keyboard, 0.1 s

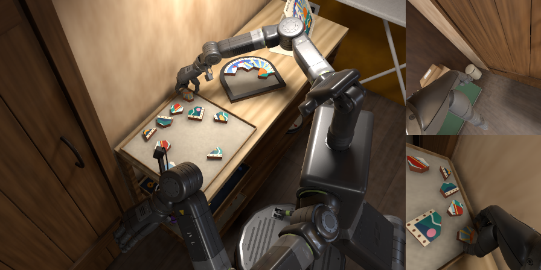R -83 1191 1059, 0 100 0, -100 0 -7, 36, tips 15 12 124, 15 82 126, 6 44 74, -10 40 66, -22 39 60. L -157 876 338, 0 100 0, 93 0 36, 96, tips 15 12 123, 21 -106 124, 4 -106 125, -13 -107 122, -28 -104 102. Base. Camera 1240, -1 82 57, 100 1 0

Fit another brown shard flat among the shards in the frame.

R> d1 f6 w1 x8
